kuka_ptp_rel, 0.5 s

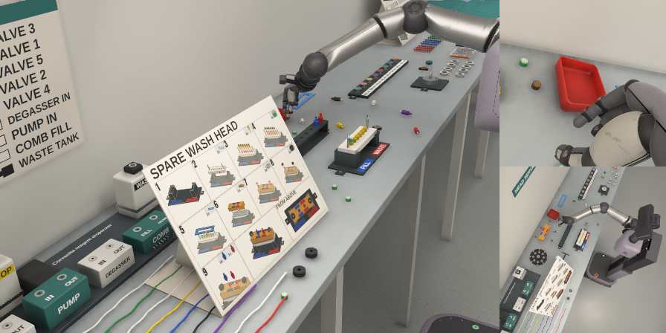R joints 106 5 47 63 82 56 -64, 671 -28 72, 19 18 -97, 70 -71 0, 13, tips 12 21 104, 13 58 105, 6 36 62, -8 34 55. Torso joints 770. Base. Camera -111 1369 711, 49 -74 -45, -85 -53 -5

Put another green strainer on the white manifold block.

PTP_REL {A1 0.14, A2 0.06, A3 -0.06, A4 0.36, A5 -0.13, A6 0.02, A7 0.30}
GRIP(12.6)
SET_base({forward 83.2, left 2.6, turn_left 0.44})
